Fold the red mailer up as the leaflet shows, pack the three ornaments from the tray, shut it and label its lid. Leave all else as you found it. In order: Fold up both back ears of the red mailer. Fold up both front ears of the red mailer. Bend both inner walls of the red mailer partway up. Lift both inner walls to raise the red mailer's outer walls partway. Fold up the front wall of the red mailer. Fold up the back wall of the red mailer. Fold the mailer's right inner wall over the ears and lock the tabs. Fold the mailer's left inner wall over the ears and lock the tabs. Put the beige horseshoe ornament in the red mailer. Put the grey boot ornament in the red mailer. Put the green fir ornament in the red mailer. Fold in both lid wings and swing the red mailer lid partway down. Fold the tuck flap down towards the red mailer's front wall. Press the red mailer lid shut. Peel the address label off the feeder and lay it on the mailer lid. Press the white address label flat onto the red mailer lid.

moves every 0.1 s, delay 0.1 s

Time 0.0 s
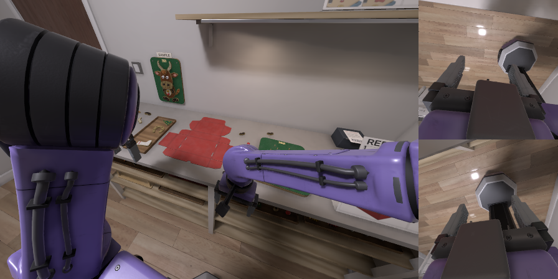C540 R519617304500600500592500461094e557515245 L421599344500600500592500460094e469514282 E523540

hold
E490502
E465508
E436514
E417519
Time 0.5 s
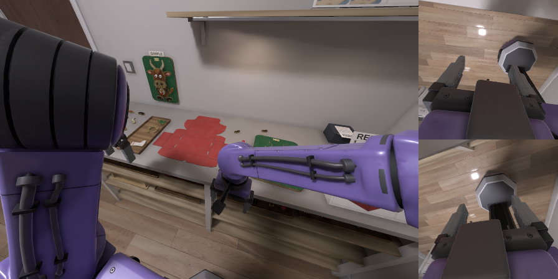C541 R514617305500600500595500468094e556515250 L413598338500600500594500467094e466514280 E519541

E419518
E443513
hold
hold
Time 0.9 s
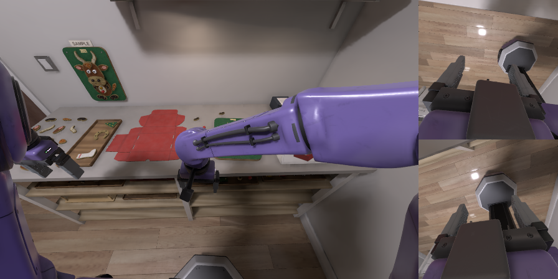C545 R490615307500600500600500498094e547513266 L384597308500600500600500497094e452512268 E501545

hold
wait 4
L502501500499500499500
L507505499497501498500
L514510497493503496500e497501502
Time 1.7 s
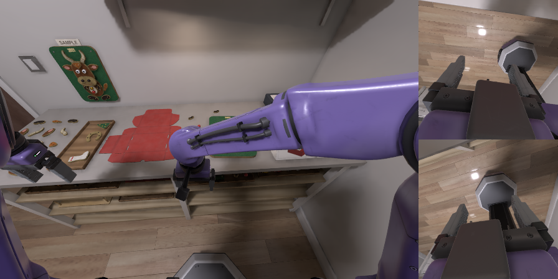C545 R488615306500600500600500500094e546513268 L383597305500600500600500500094e451512267 E500545

L522516494488505494500e494501503
L530520491484508491500e491501505
L537522487480510490500e490501507
L542522483475512489500e488502509
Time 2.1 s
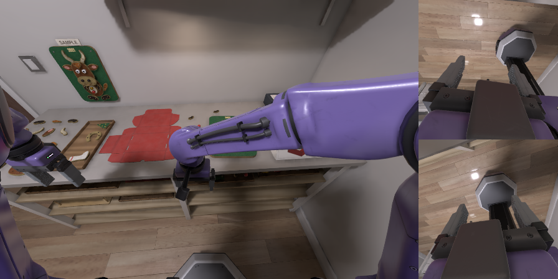C545 R488615306500600500600500500094e546513268 L390602303507599487600493494094e449512268 E500545

L544519480472514490500e486503509
L543514477469517492500e484504510
L541508476468521494500e483504510
L537502478468525497500e481505511
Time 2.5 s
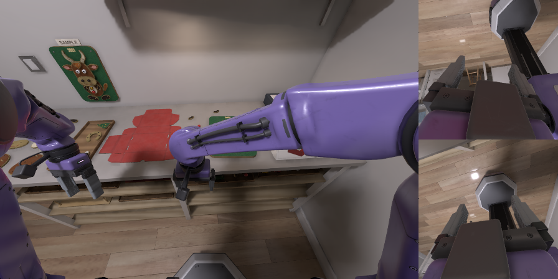C545 R488615306500600500600500500094e546513268 L403609297513590458596479484094e445513271 E500545

L532497487472527500500e478505510
L531496502480527502500e474506509
L537498522493523501500e467506507
L551500544510513496500e458507504
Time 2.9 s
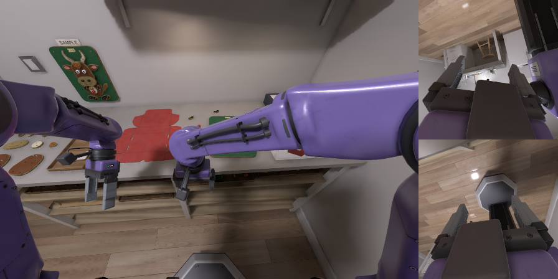C545 R488615306500600500600500500094e546513268 L418609291493565424587466463094e438515275 E500545

L569495564526499488500e448508500
L581483575534484482500e440513498
L578472572533474481500e439520499
L560472556525472487500e444527502
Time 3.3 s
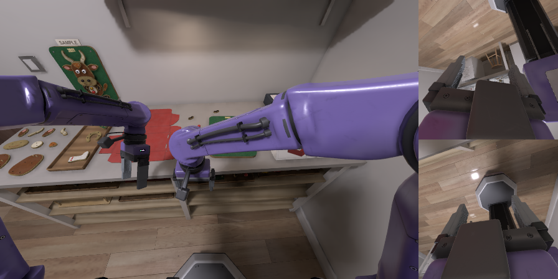C545 R488615306500600500600500500094e546513267 L440608311495581442581469450094e421518276 E500545

L538482535517475496500e452531505
L519494519512479505500e461532507
L507503511511483511500e468531508
L499506509512485513500e474529508
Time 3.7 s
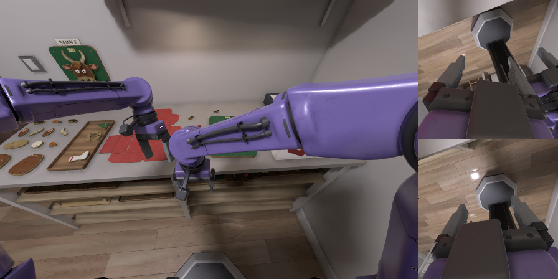C545 R488615306500600500600500500094e546513267 L457600327516593466591473469094e403528277 E500545

L496506510513485513500e479526506
L495503512514485510500e482523504
L494500513513486508500e486520503
L495498513512488506500e488516502
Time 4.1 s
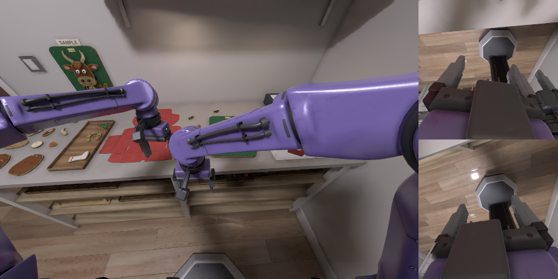C545 R488615306500600500600500500094e546513268 L456602330505599484599492485094e395538280 E500545

L495497511510490504500e491513501
L497497509508492503500e493510500
L498498505505495501500
L499499502
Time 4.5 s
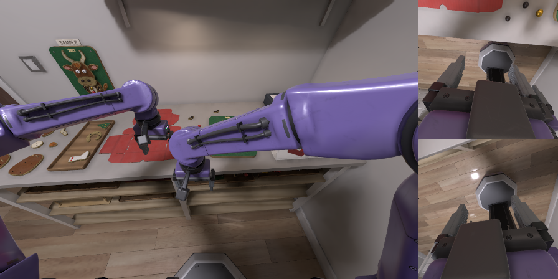C545 R488615306500600500600500500094e546513268 L454601335500600498600500498094e391543280 E500545

L500500501501499500500
L500500500
hold
hold
B500500502
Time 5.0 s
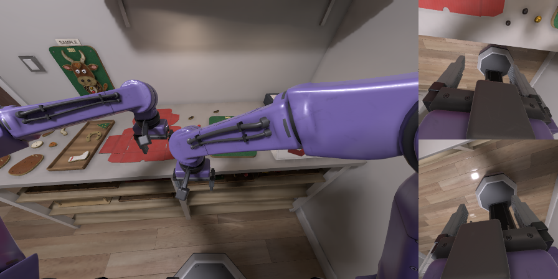C545 R488615306500600500600500500094e546513268 L454601335500600500600500500094e391544280 E500545

B500500507
B500500517
B500500527
B500500537
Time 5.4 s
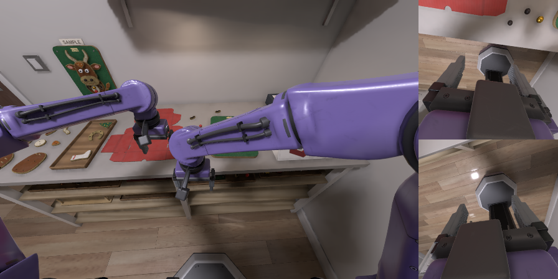C545 R488615306500600500600500500094e545513268 L454601335500600500600500500094e390544279 E500545

B500500545
L499500499 B500500553
R499500499 B500500560
B500500567
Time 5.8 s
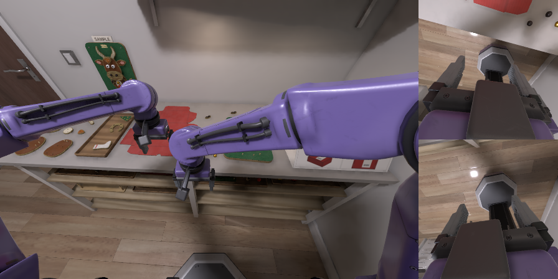C545 R488615306500600500600500500094e545513268 L454601335500600500600500500094e389544278 E500545

L499499500 B500500572
B500500577
B500500580
L500500499 B500500583
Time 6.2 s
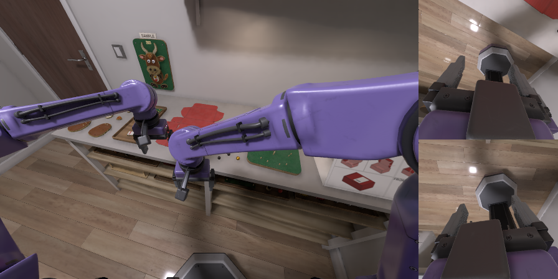C545 R488615306500600500600500500094e544513269 L454601335500600500600500500094e389544276 E500545

B500500584
B500500584
B500500583
B500500581
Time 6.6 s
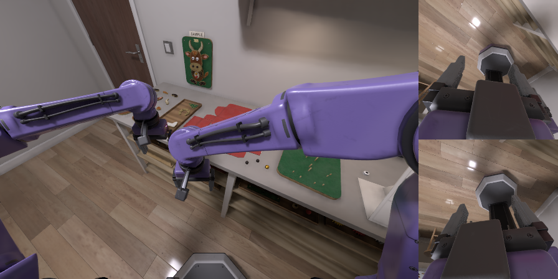C545 R488615306500600500600500500094e546513267 L454601335500600500600500500094e391544280 E500545

B500500578
B500500573
B500500568
B500500562
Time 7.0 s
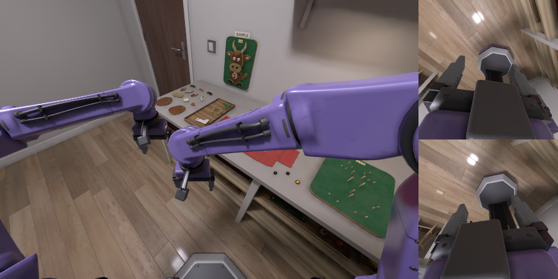C545 R488615306500600500600500500094e545513269 L454601335500600500600500500094e389544277 E500545

B500500555
B500500547
L501500500 B500500538
B500500529
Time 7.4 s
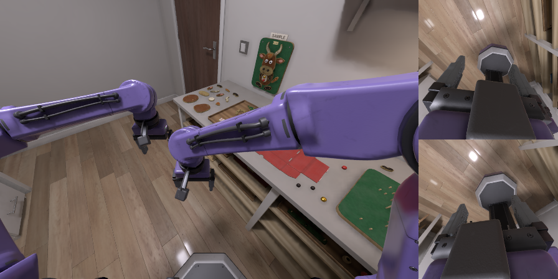C545 R488615306500600500600500500094e546513268 L454601335500600500600500500094e391544280 E500545

L502500501 B500500519
R501500501 B500500510
R502500501 B503500503
B511500500
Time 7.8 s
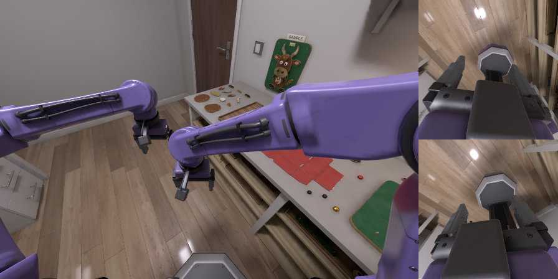C545 R488615306500600500600500500094e546513268 L454601335500600500600500500094e391544280 E500545

B523500499
B535500500
L500502504 B545500500
B554500500
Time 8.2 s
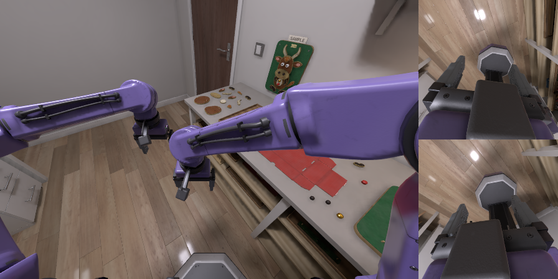C545 R488615307500600500600500500094e546513269 L454601336500600500600500500094e391544281 E500545

R500500501 B561500500
B565500500
B567500500
B568500500
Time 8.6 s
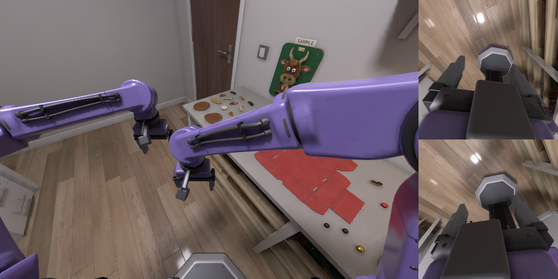C545 R488615307500600500600500500094e546513268 L454601335500600500600500500094e391544280 E500545

B567500501
B563500501
B557500501
B549500500
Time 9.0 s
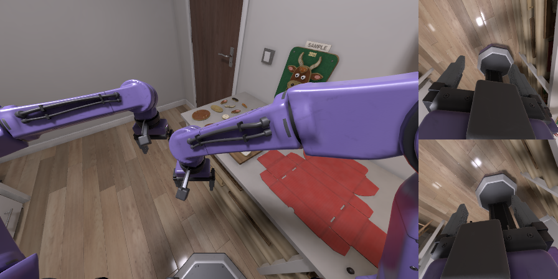C545 R488615306500600500600500500094e546513270 L454601335500600500600500500094e391544283 E500545

B540500500
B529500500
B517500500
B506500499
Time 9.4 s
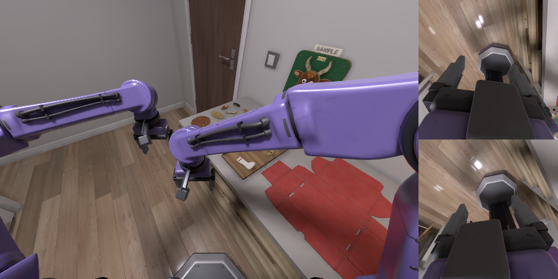C545 R488615306500600500600500500094e546513267 L454601335500600500600500500094e391544279 E500545

B501500494
B499500484
B500500473
L502501502 B500500463
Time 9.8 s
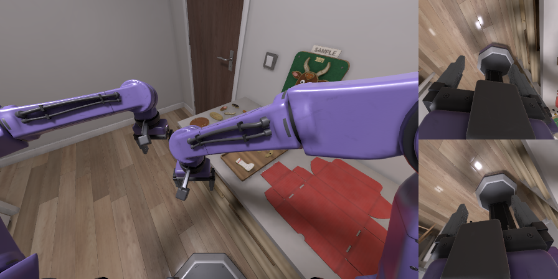C545 R488615307500600500600500500094e546513268 L454601335500600500600500500094e391544281 E500545

B500500454
B500500445
R501499499 L501499499 B500500438
B500500432
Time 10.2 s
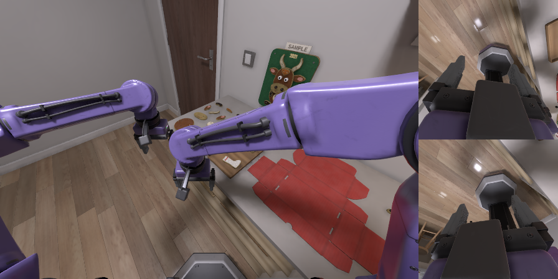C545 R488615306500600500600500500094e547513266 L454601335500600500600500500094e393544282 E500545

B500500427
R501500500 L501500500 B500500422
B500500419
B500500417
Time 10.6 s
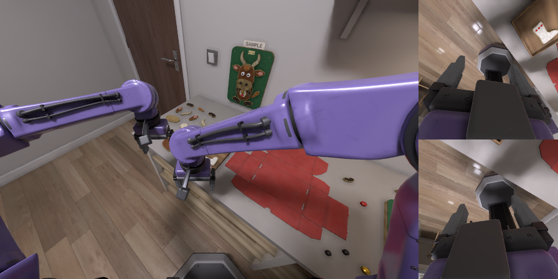C545 R489615306500600500600500500094e546513267 L454601335500600500600500500094e391543280 E500545

B500500417
L500500500500501500500 B500500418
B500500420
B500500423
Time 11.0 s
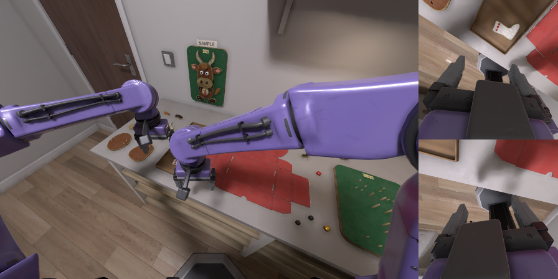C545 R489615306500600500600500500094e548513266 L455601335500600500600500500094e393544283 E500545

B500500428
B500500434
B500500441
B500500449
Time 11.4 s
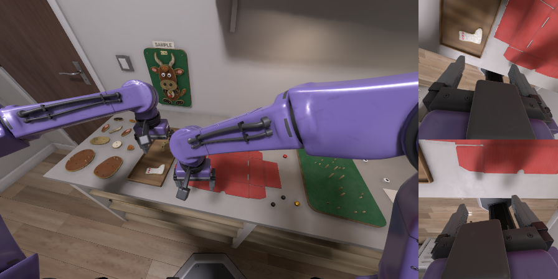C545 R489615306500600500600500500094e547513266 L454601335500600500600500499094e393544283 E500545

B500500458
L499499499 B500500467
R499500499 B500500477
L499500499500499500500 B500500487
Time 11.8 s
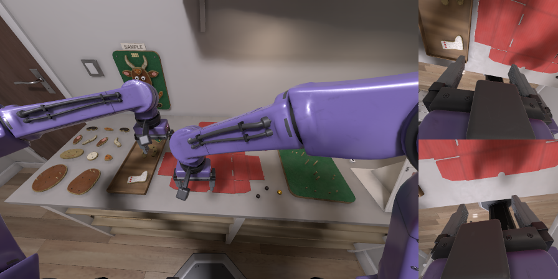C545 R489615306500600500600500500094e546513267 L454601335500600500600500499094e391544280 E500545

L498500499
R499500500 L499500500
hold
L500500500
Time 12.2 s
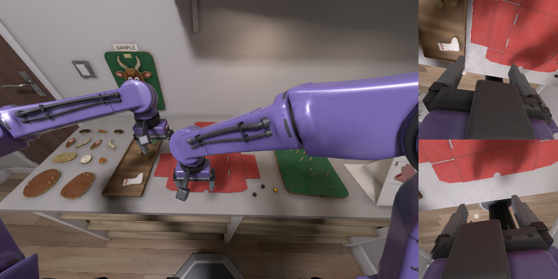C545 R488615306500600500600500500094e546513267 L454601335500600500600500500094e391543280 E500545

hold
hold
R507501509500500500460 L501506509500500499460
R516503520500500501460 L502514520500500499460
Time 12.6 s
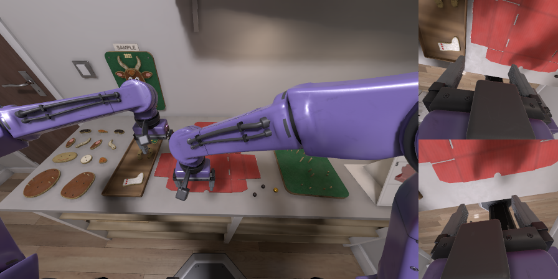C545 R488615306500600500600500500094e546513267 L454601335500600500600500500094e391543280 E500545

R527506534500501501460 L504523534500501498460
R534508543500501502474 L505529543500501498500e516518525
R538509547 L505532547501501497500
R539508548500500502500 L505534548501501497471
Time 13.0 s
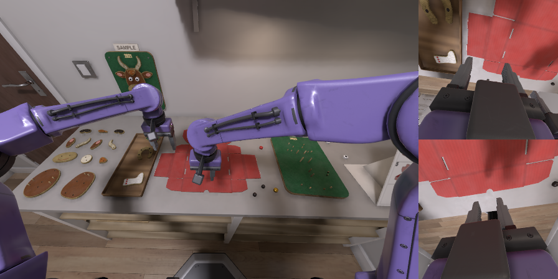C545 R498617319498600500600502499035e551515272 L455609348502600499600498499054e395547286 E500545

R539508548 L505533548501501497500
R539508548501500501500 L505532547501501497500
R539508548501501501500e522519523 L504527540501501497500e522524520
R539508548501501502500 L503521530
